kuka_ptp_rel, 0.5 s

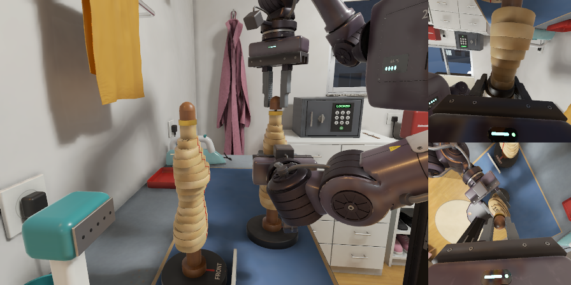R joints 145 9 -130 105 -48 44 -33, 479 -29 324, 0 0 -100, 60 -80 0, 25. L joints 71 37 -108 84 7 62 62, 471 -38 202, -35 -94 1, 94 -35 0, 55. Torso joints 836. Base. Camera 731 435 350, -23 -95 -21, -97 24 -2

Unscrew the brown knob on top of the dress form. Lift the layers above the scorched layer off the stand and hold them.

R: PTP_REL {A1 0.28, A2 -0.17, A3 -0.29, A4 0.10, A5 0.53, A6 -0.21, A7 -63.45}
R: GRIP(0.4)
L: PTP_REL {A1 -0.02, A2 -0.03, A3 0.02, A4 -0.06, A5 0.00, A6 0.03, A7 0.01}
L: GRIP(45.2)
